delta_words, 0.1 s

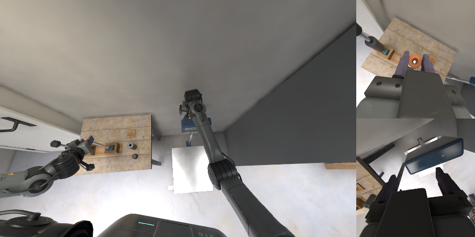R 71 763 330, 0 100 0, 99 0 -15, 94. L -471 662 136, -27 74 61, 91 0 41, 33. Base. Camera 967, 0 93 36, 100 0 0

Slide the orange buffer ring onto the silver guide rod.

R right 0 L down 5 close 33 B500500500
